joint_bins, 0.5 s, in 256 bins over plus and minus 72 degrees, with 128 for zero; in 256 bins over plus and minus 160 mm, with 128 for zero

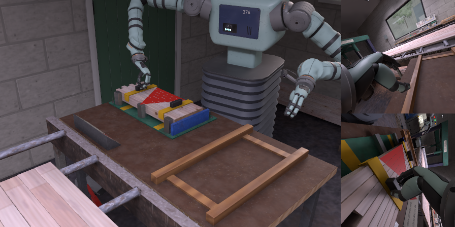R joints 21 98 -57 121 125 -12 -87, 346 -343 84, 37 -7 -93, 24 97 2, 10, tips 12 26 104, 19 48 104, 4 49 104. L joints -11 56 0 132 26 -58 90, 429 351 178, 51 -21 -83, -82 -40 -40, 51, tips 13 -8 104, 18 -71 105, 4 -71 105. Torso joints 284. Base. Camera 1531 605 705, -75 -49 -45, -55 83 1

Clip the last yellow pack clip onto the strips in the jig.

110 125 150 128 115 122 142 0 129 129 128 128 128 128 128 128 128 128 128 128 128 128 128 128 159 128 128 128 128 128 128 128 128 128 127 128 128 128
